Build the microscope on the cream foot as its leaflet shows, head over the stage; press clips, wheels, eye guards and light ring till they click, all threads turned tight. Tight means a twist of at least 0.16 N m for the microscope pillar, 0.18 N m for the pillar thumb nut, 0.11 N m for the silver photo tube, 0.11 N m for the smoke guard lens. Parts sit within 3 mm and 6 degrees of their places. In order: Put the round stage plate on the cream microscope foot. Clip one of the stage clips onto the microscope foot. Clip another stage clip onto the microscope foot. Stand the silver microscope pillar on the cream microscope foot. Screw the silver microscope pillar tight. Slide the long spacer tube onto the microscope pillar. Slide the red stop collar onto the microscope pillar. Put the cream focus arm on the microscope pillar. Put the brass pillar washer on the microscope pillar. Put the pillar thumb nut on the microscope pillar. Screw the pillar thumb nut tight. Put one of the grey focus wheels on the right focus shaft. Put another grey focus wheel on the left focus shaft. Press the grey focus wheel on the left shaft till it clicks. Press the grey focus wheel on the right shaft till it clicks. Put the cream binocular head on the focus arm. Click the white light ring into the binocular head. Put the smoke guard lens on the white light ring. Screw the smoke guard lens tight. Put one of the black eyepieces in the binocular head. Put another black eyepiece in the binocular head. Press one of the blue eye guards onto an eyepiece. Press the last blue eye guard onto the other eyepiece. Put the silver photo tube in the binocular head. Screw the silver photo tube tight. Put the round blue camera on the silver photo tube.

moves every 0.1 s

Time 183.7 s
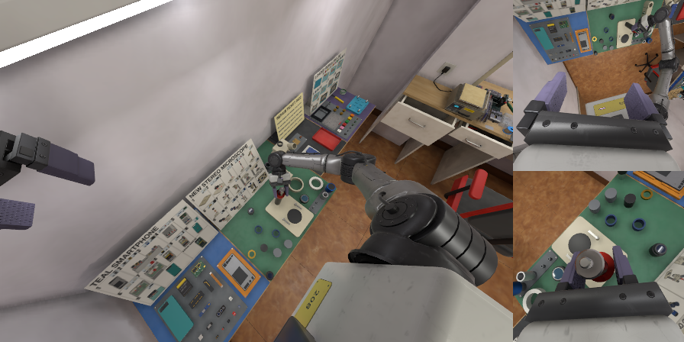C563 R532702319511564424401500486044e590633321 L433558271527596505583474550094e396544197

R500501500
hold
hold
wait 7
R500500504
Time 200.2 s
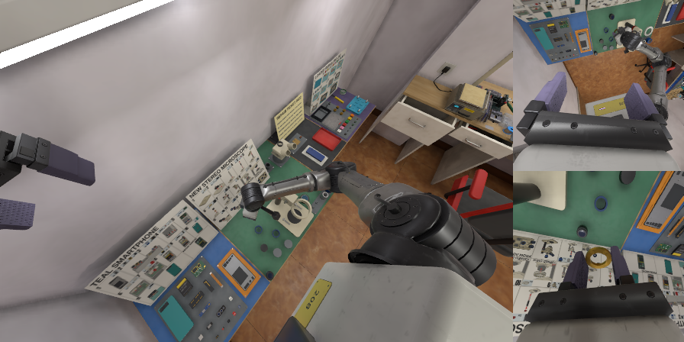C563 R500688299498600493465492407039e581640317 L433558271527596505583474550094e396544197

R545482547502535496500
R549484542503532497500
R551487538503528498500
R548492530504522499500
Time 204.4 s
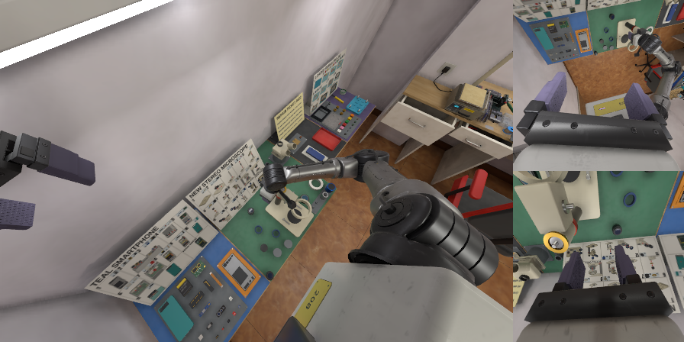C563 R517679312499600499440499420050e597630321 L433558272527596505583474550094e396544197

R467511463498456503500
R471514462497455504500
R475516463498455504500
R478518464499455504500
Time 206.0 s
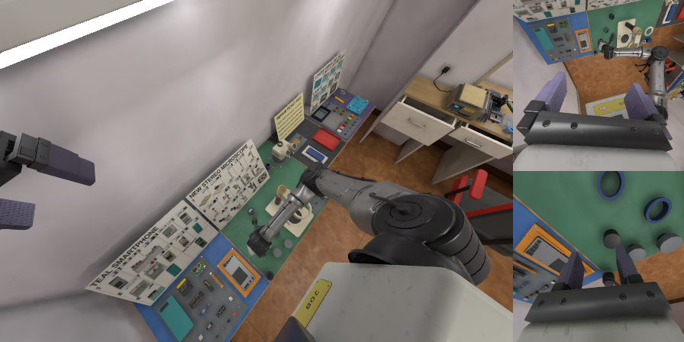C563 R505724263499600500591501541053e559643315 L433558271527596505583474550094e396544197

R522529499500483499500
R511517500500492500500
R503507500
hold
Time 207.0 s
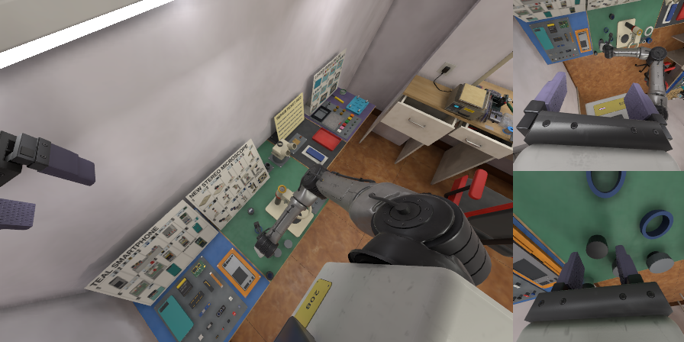C563 R512734263500600500584500555053e560644313 L433558272527596505583474550094e396544197

R498516499
R499520500
R500518500
R500512500
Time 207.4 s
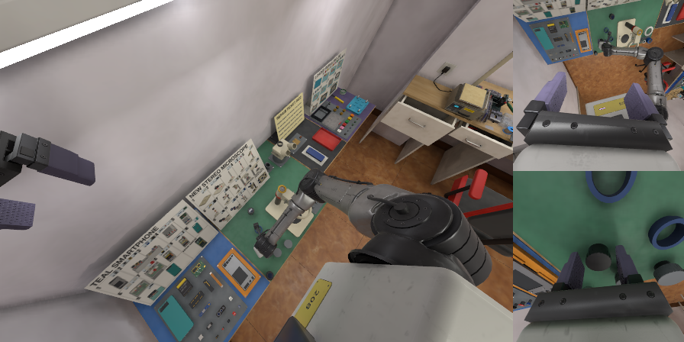C563 R511740263500600500584500555053e558647310 L433558271527596505583474550094e396544197

hold
hold
R500500500
R500500500500500500469
R500500500
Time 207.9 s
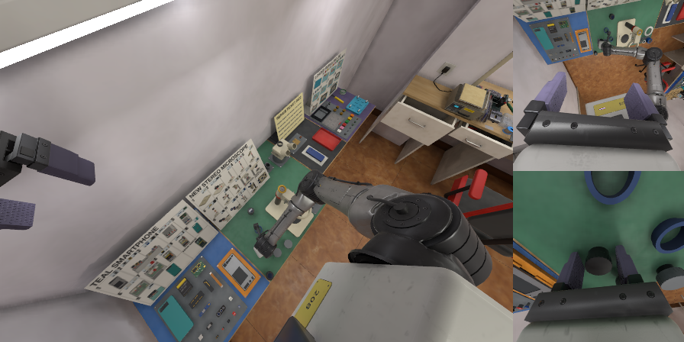C563 R511742263500600500584500555053e558647309 L433558271527596505583474550094e396544197

hold
hold
hold
hold
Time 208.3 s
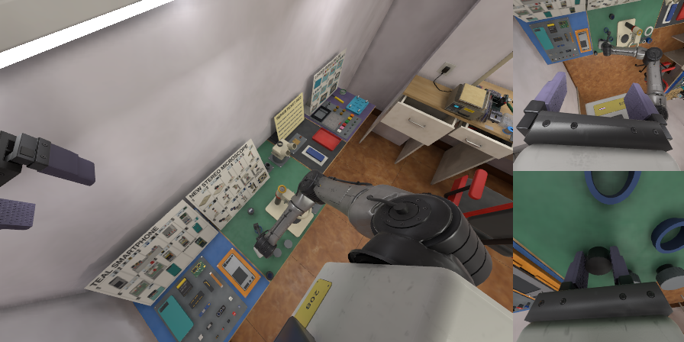C563 R511742263500600500584500555036e558647309 L433558272527596505583474550094e396544197

hold
hold
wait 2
R500494501
R501485504
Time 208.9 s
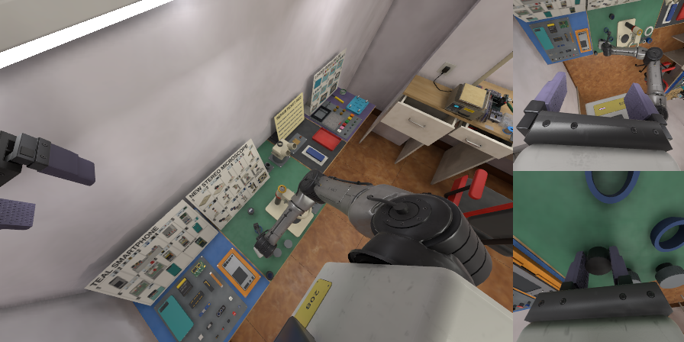C563 R511741263500600500584500555036e558647310 L433558271527596505583474550094e396544197

R503470512
R505457519500499500500
R506447526500497500500
R507443531500494500500
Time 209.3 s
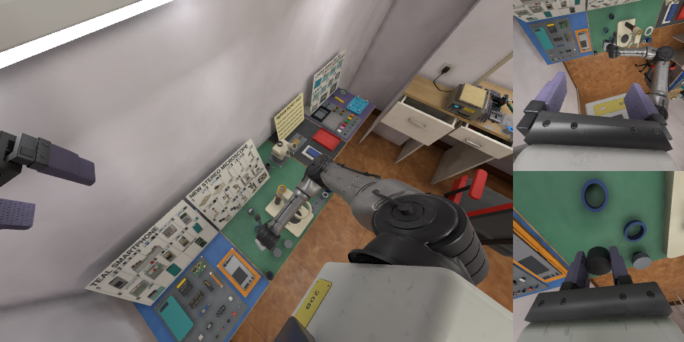C563 R513722272499600500582501557036e563639320 L433558271527596505583474550094e396544197

R508442535500491499500
R510444537500489499500
R511446540499487499500
R513449542499485499500
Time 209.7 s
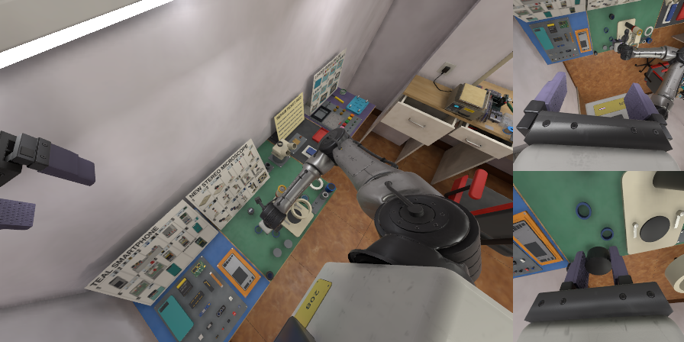C563 R517699287500600499571500570036e572621335 L433558271527596505583474550094e396544197

R514452546499482499500
R516456548500479500500
R518461552500478500500
R521468553500477500500
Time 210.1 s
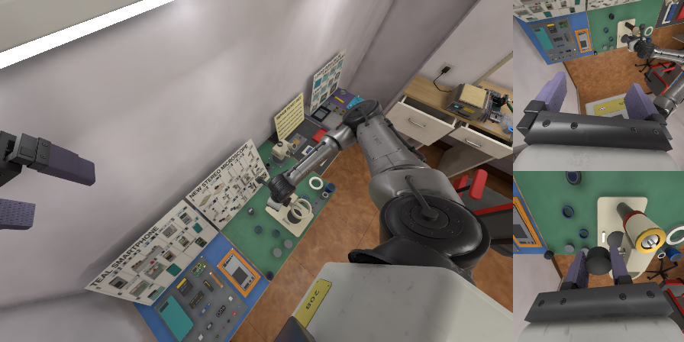C563 R525682307501600499548500588036e585600343 L433558272527596505583474550094e396544197

R521480549500480501500
R520491541501484501500
R514501527501490500500
R507505513
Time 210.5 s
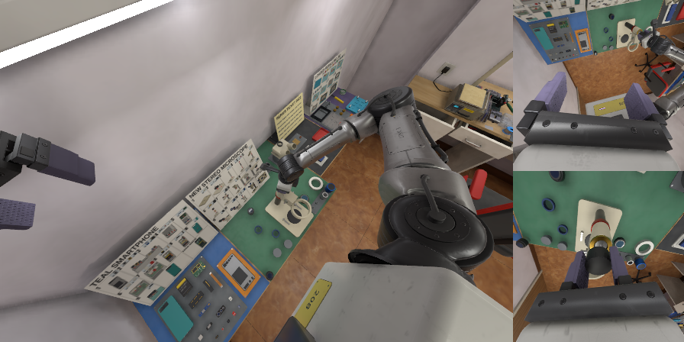C563 R532679322500600500530500595036e598589343 L433558271527596505583474550094e396544197

R501504505500498500500
hold
R500500500500500500500
hold
hold
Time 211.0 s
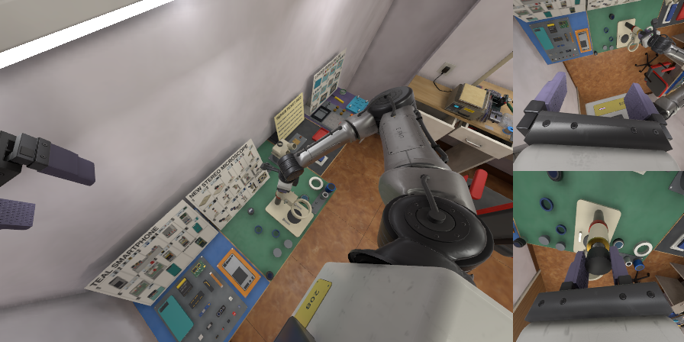C563 R532679323500600500529500596036e598589343 L433558271527596505583474550094e396544197

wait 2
R500502500
R500505500
R500507499
R500508499
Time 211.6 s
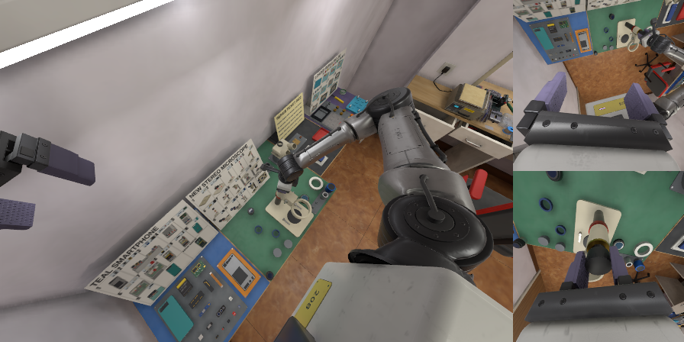C563 R532681322500600500529500596036e597590343 L433558272527596505583474550094e396544197

R500506500
R500503500
R500501500
hold
hold
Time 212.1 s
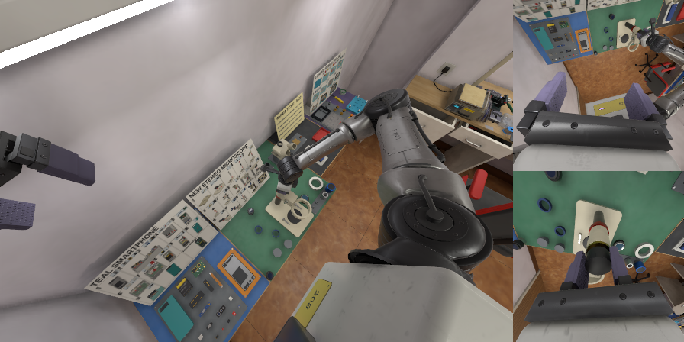C563 R532683322500600500529500596036e596591343 L433558272527596505583474550094e396544197

R500502500
R500503500500504500500
R500502500500523500500
R500501500500544500500
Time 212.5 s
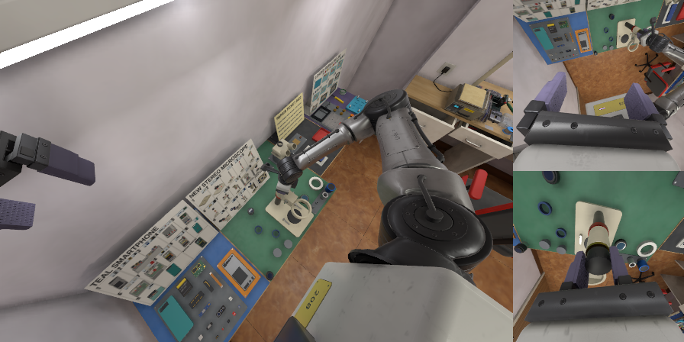C563 R532683322500600500541500591036e597591342 L433558272527596505583474550094e396544197

R500501500500556500500e502504498
R500501500500558500500
R500501500500558500500
R500501500500558500500
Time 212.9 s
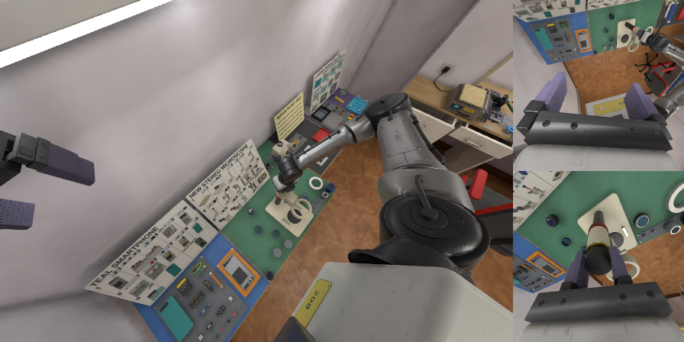C563 R532683322500600500594500534036e598593341 L433558271527596505583474550094e396544197

R500501500500558500500
R500501500500558500500
R500501500500558500500
R500501500500558500500e500504498
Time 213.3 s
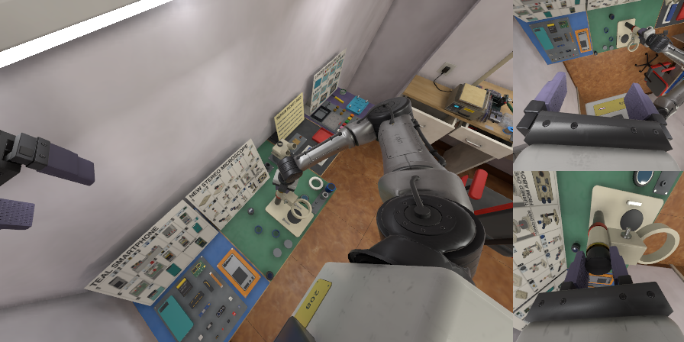C563 R532683323500600500589500454036e600595340 L433558272527596505583474550094e396544197

R500501500500558500500
R500501500500558500500
R500501500500558500500
R500501500500558500500
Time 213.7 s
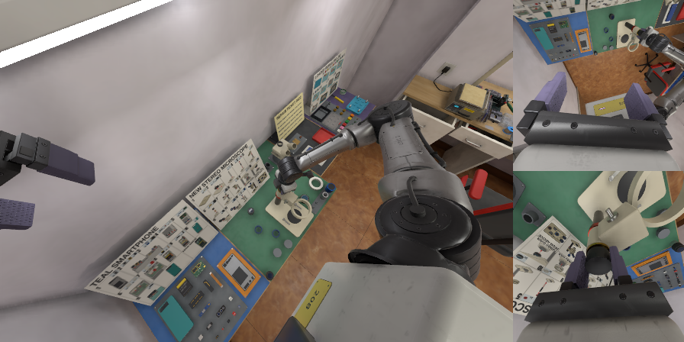C563 R532683323500600500526500403036e601597339 L433558272527596505583474550094e396544197

R500501500500558500500
R500501500500558500500
R500501500500558500500e502503498
R500501499500558500500
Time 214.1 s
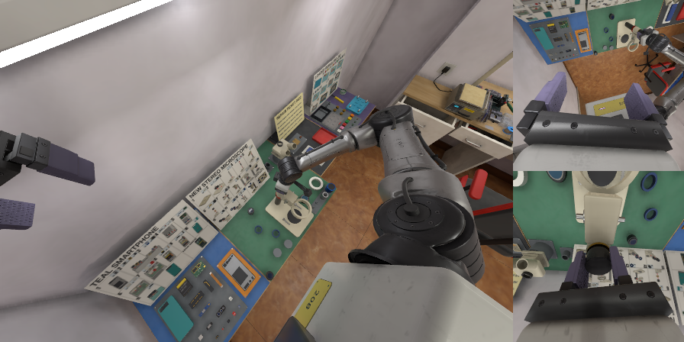C563 R532683323500600500446500416036e603599337 L433558272527596505583474550094e396543197

R500501499500558500500
R500501499500558500500
R500501500500558500500
R500501499500558500500
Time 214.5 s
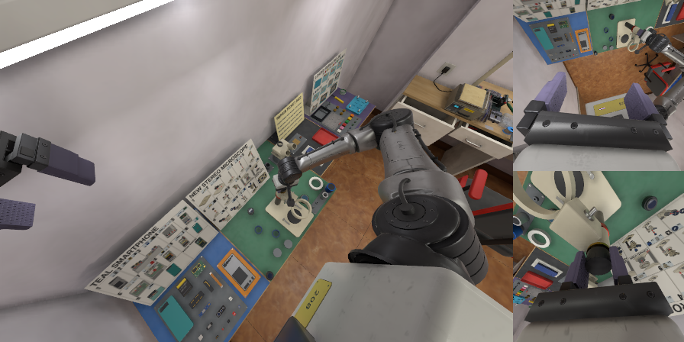C563 R532684323500600500401500483036e604601336 L433558271527596505583474550094e396544197

R500501499500558500500e502503498
R500501499500558500500
R500501499500558500500
R500501499500555500510
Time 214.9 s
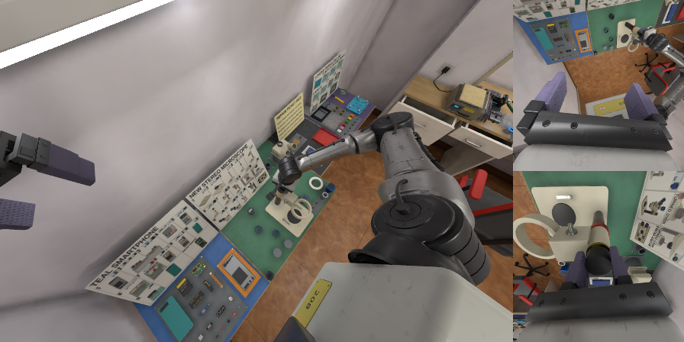C563 R532684323500600500421500561036e605603334 L433558271527596505583474550094e396544197

R500501499500539500507
R500501499500521500500
R500501499500508500500
hold
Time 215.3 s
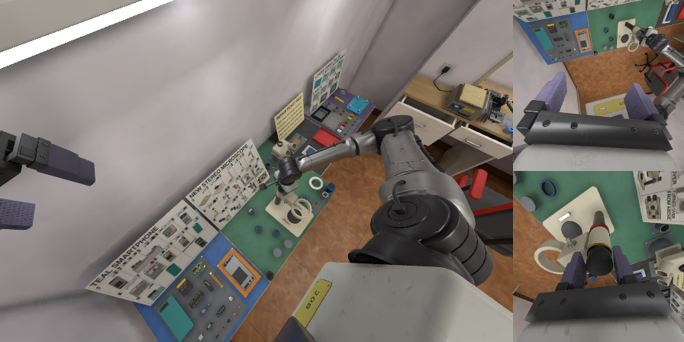C563 R532684322500600500450500586043e606604333 L433558271527596505583474550094e396544197

hold
hold
hold
R500500500500475500500
R500500500500451500500
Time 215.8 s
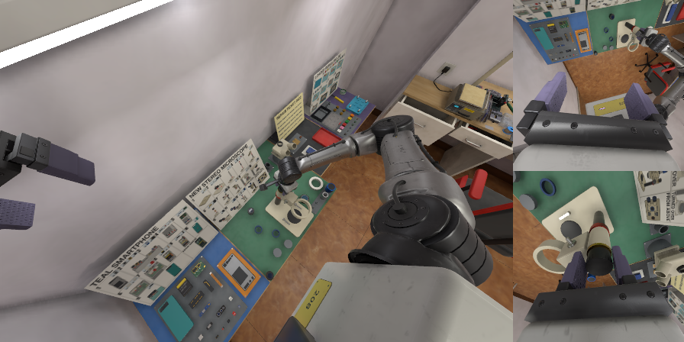C563 R532684322500600500440500580043e605604334 L433558271527596505583474550094e396544197

R500500501500439500500e496492506
R500500501500438500500
R500500501500438500500
R500500499500438500500
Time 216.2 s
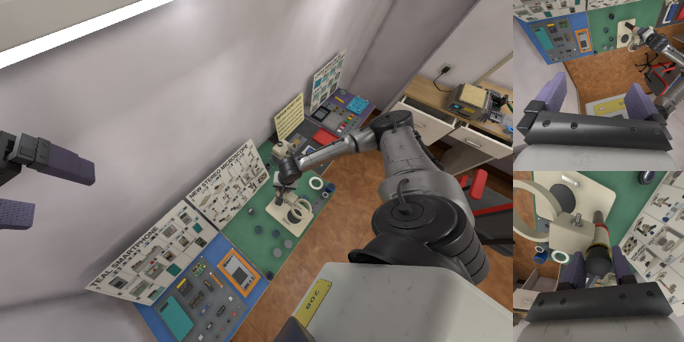C563 R532684323500600500400500505043e604602336 L433558271527596505583474550094e396544197

R500500499500438500500
R500500500500438500500
R500500501500439500500e495493505
R500500500500439500500
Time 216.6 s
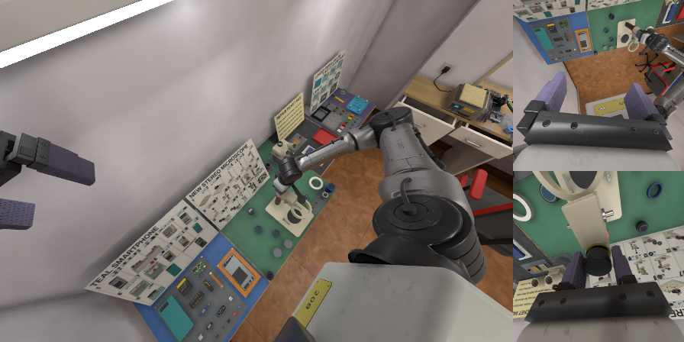C563 R532684322500600500425500433043e603600337 L433558272527596505583474550094e396544197

R500499500500438500500
R500500499500438499500
R500500500500438500500
R500500501500438500500
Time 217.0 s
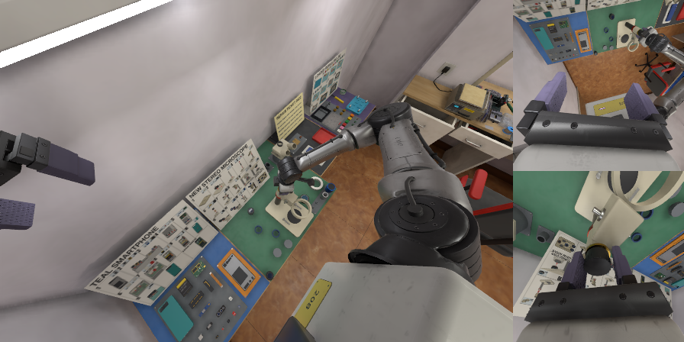C563 R532684322500600500504500400043e601598338 L433558271527596505583474550094e396544197

R501500501500438500500e495492505
R500500500500438500500
R499500500500438500500
R500500499500438500500
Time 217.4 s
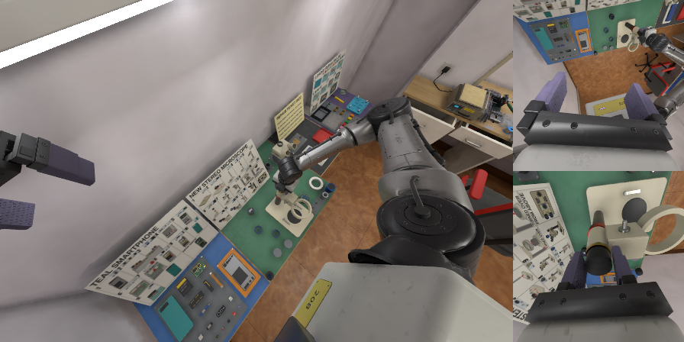C563 R532684322500600500586500449043e599595340 L433558272527596505583474550094e396544197

R500500500500438500500
R500500500500438500500
R500500500500438500500
R500500500500438500500
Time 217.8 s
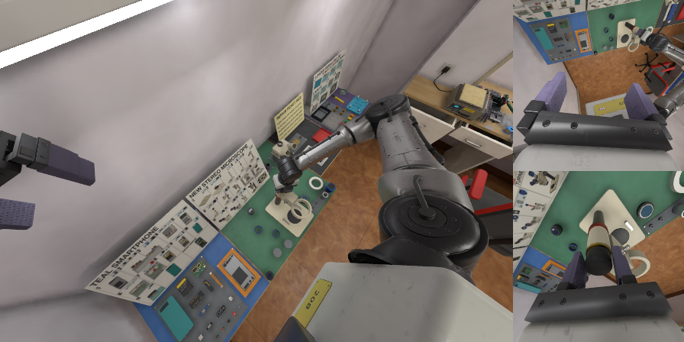C563 R532684322500600500597500524043e598594341 L433558272527596505583474550094e396544197

R500500500500439500500e494492505
R500500500500439500500
R500499500500438500500
R500500500500441500479
